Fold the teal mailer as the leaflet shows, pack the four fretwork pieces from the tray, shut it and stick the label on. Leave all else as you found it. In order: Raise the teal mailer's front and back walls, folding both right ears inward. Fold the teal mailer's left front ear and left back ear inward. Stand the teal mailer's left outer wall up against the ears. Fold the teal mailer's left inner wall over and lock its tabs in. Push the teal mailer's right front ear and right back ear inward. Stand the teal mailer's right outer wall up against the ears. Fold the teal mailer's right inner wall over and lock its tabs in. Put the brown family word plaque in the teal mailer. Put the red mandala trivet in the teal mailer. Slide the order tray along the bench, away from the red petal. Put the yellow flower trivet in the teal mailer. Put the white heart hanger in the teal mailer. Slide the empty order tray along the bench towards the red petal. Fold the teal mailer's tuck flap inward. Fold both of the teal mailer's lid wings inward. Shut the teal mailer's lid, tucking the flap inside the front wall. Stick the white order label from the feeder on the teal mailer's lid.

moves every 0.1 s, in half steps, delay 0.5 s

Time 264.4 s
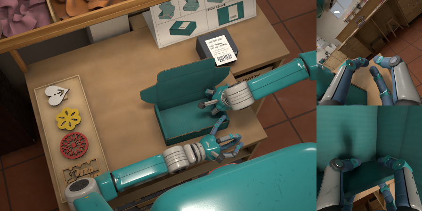C563 R541782400483589541549472582046t500470623i529500623m500530623r470500623e618714394 L553773359592514535537492407091t500520623i510500623m500415617r490500623e437761311

Rt500503500i497500500m500497500r503500500 L498496495497500501500t500509500i512500501m500528509r488500501
R502488494t500505499i493500498m500494499r507500498 L485488482495500509500t500518500i528500500m500544507r472500500
R503478492t500502500i498500500m500498500r502500500 L469478468494500517500t500524500i534500500m500529504r466500500e467482491
R501464490491502501500t500505499i493500498m500493498r507500498 L461474461493502521500t500526500i534500499m500506498r465500499e460474493
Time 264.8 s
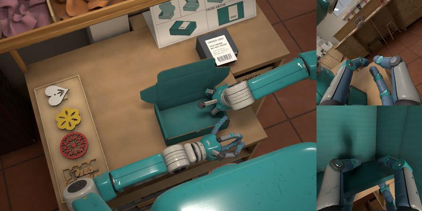C563 R541782400483589541549472582046t500470623i529500623m500530623r470500623e618714394 L553768357593514534536487408091t500520623i510500623m500416618r490500623e437761310

R504456489480506502500t500499501i502500501m500501501r499500501 L458472462493502521500t500525500i531500499m500486498r469500499e461470495
R506454489478504503500i502500501 L448474472493502525500t500518499e454452505
R508456490479500505500r497500501 L436478484494500530500e445428513
R510458491481498506500 L431480491494500530500m500497499e444414515
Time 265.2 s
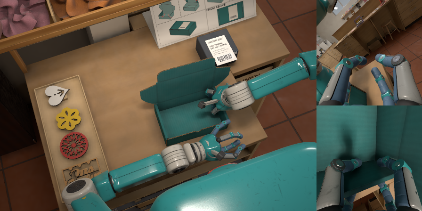C563 R541779399482589541549472582039t500474623i525500622m500526622r475500622e618713394 L550766354592521533537486408073t500537624i532500624m500451625r469500624e434759309

R513460492482498504500 L431480491494502530500t500501500e447410511
R528456493472496507500 L432480489494502530500
R542452494464492513500 L431480491491500531500
R551452492461492516500 L433484504483494530500
